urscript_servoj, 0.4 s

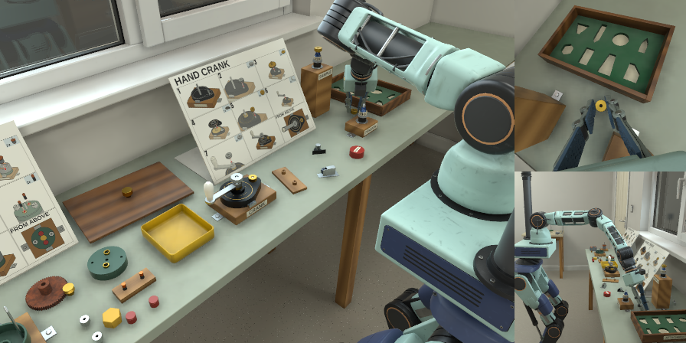R joints 6 82 -55 70 85 34 147, 627 -447 771, 33 -37 -87, -73 -69 2, 24. Torso joints 365. Camera -155 601 1418, 64 -50 -58, -64 -77 -3
servoj([0.1063, 1.4321, -0.9655, 1.2130, 1.4852, 0.5942, 2.5653])
rq_move(212)
set_torso([0.365])

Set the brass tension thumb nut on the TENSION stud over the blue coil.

servoj([0.0420, 1.2537, -1.0081, 1.4062, 1.5044, 0.6716, 2.3753])
rq_move(222)
